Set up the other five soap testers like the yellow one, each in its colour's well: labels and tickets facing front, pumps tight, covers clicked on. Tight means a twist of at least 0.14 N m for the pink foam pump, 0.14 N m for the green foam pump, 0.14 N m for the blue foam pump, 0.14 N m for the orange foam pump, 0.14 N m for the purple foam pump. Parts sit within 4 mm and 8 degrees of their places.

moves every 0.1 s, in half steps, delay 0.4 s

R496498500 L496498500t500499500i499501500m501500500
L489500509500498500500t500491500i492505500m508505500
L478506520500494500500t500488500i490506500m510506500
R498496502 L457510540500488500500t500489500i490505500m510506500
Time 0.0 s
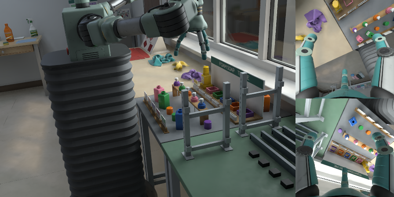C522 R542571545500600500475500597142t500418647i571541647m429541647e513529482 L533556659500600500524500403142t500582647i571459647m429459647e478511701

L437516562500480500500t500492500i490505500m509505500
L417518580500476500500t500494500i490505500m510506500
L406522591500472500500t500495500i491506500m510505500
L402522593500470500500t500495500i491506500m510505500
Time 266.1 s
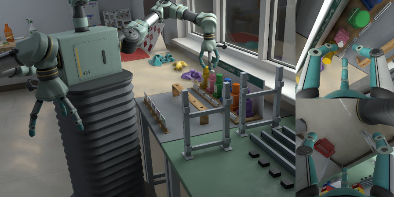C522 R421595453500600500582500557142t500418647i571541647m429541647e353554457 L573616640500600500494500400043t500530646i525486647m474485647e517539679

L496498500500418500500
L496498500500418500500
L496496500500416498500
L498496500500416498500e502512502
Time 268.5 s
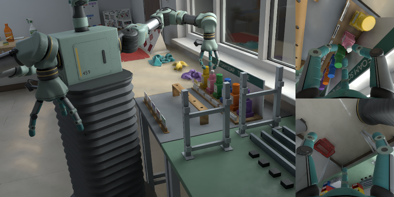C522 R421595453500600500582500557142t500418647i571541647m429541647e353554457 L574615640500600500526500597043t500530646i525486647m474485647e517550682

L500554500
L498538500e508522497
L496520500e506514497
hold
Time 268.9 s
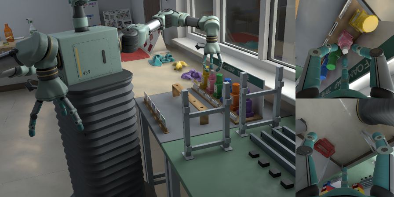C522 R421595453500600500582500557142t500418647i571541647m429541647e353554457 L577621641500600500516500599043t500530646i525486647m474485647e520552680

L496500500
hold
hold
Lt500496500i496502500m504502500
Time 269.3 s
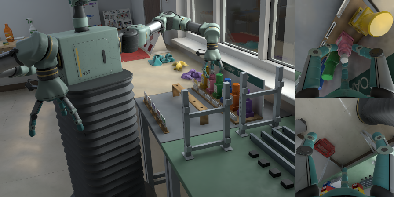C522 R421595453500600500582500557142t500418647i571541647m429541647e353554457 L578629641500600500516500599043t500530646i525486647m474485647e521555680

Lm505502500
Lt500496500i495502500m505502500
Lt500496500i495502500m505503500
Lt500496500i496503500m505503500
Lt500496501i500501500m501501500
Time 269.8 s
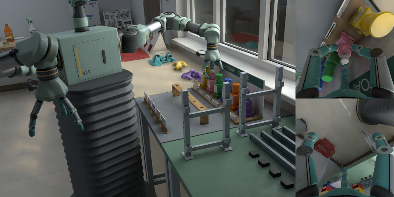C522 R421595453500600500582500557142t500418647i571541647m429541647e353554457 L578630641500600500516500599041t500529646i525486647m475486647e521555680

Lt500496499i494504497m506504497
Lt500488494i483509491m516510491
Lt500481489i474514484m525515484
Lt500480489i473515483m527515483
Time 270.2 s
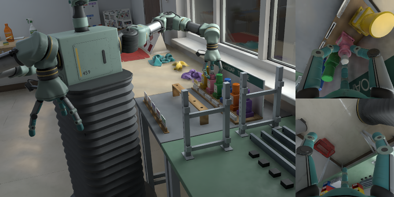C522 R421595453500600500582500557142t500418647i571541647m429541647e353554457 L578630641500600500516500599031t500524647i521488647m480488647e521555680

L496496500500506498500i474515484
L492496499503538494500t500481491
L486496499505576488500
L486496499507608489500e487482507
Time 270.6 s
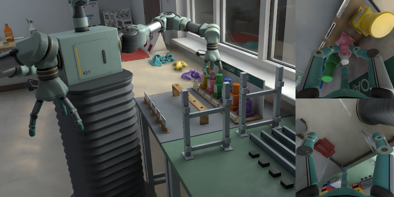C522 R421595453500600500582500557142t500418647i571541647m429541647e353554457 L578630641500600500516500599028t500522646i519489646m481489646e521555680

L490496499508624495500e496484500
L496496498508630499500e505484493
L498498500508630501500i476516485m527513484
L498498500506630501500
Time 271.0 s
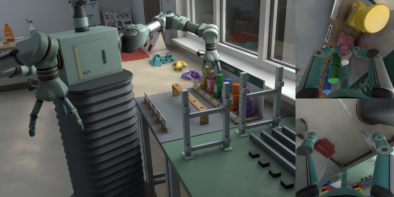C522 R421595453500600500582500557142t500418647i571541647m429541647e353554457 L577630641504600501542497591027t500522646i518488646m481490646e520554681

L496498500508630503500e507482491
L498498500508632501500
L498498500508632501500
L498498500506632501500e503484494
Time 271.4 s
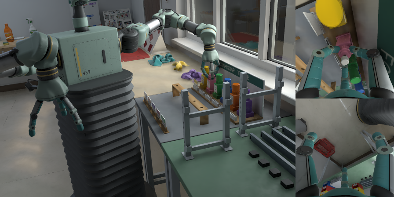C522 R421595453500600500582500557142t500418647i571541647m429541647e353554457 L576630640506600502593494536027t500522646i518489646m481490646e519551681

L496498500506632503500
L498498500508632501500
L498498500508632501500e505490493
L498498500508630501500
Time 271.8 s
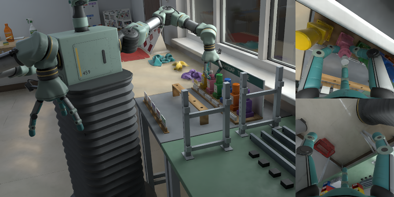C522 R421595453500600500582500557142t500418647i571541647m429541647e353554457 L576630640506600502591495459027t500522646i518489646m481489646e520547680

L498498500506630501500
L496498500506632501500
L496498500508632501500e503488494
L496498500508632501500
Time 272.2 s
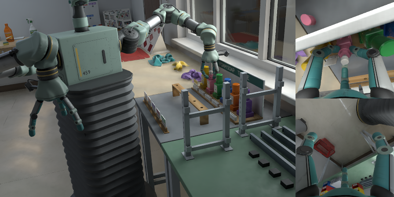C522 R421595453500600500582500557142t500418647i571541647m429541647e353554457 L576630640506600502535500406027t500522646i518489646m481489646e520544678

L498498500508630501500
L498496500508632503500e503488494
L498498500506630503500
L504498502503622508500
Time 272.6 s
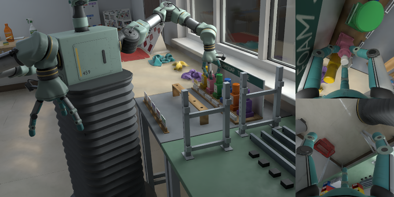C522 R421595453500600500582500557142t500418647i571541647m429541647e353554457 L576630640506600502450505414027t500522646i518489646m481489646e521542677

L508498503499608512500
L508498503499572512500
L504498502499538506500m528513483
L500498500500512502500
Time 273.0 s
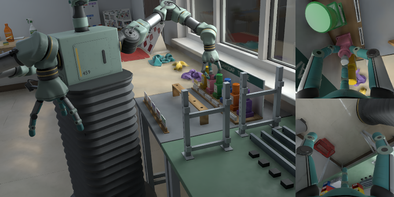C522 R421595453500600500582500557142t500418647i571541647m429541647e353554457 L576630640506600501406506465027t500522646i518489646m481489646e521540676

hold
hold
L498494500t500485493i481512490m521510489
L498488500500496500500t500495498i493504497m508504497e498502502
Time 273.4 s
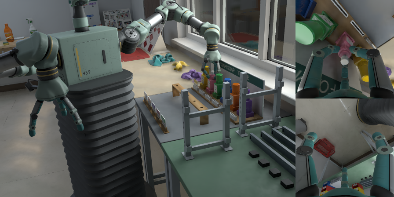C522 R421595453500600500582500557142t500418647i571541647m429541647e353554457 L578631641500600500400500505027t500522646i519489646m481489646e524540674

L498462500500482500500t500501500i501500500m499500500e490492505
L496432500500462500500t500502500i501499500m498499500e483482508
L488412499500428500500t500503500i502499500m497499500
L480416498500398500500t500504500i503498500m497498500
L474446496500376500500t500503500i503498500m497498500
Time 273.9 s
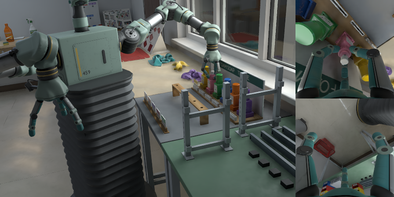C522 R421595453500600500582500557142t500418647i571541647m429541647e353554457 L578630641500600500400500505028t500522646i519489646m481489646e524540674

L474478496500364500500t500502500i503498500m497498500e485496509
L482498496500358500500t500501500i502499500e493510509
L490502499500356500500t500501500e497514508
L496500500500356500500e500510504
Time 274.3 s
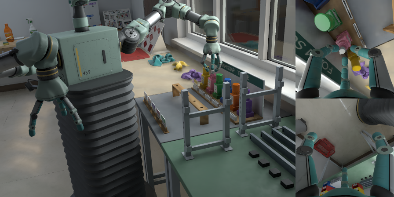C522 R421595453500600500582500557142t500418647i571541647m429541647e353554457 L577618641500600500405500469035t500526646i522487647m478487647e520535676

L498498502500358500500t500501501i501500500
L496496500500358500500e500512504
L496496500500356500500
L496496500500356498500
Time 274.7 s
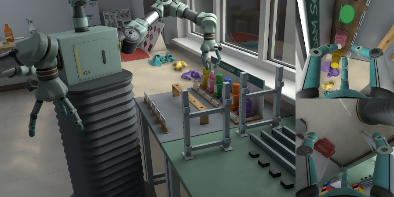C522 R421595453500600500582500557142t500418647i571541647m429541647e353554457 L573616640500600500458500409041t500528646i525486647m475485647e518535677

L498496502500356498500e501516506
L498496500500358500500
L498496500500356500500
L498498500500356500500e502516504
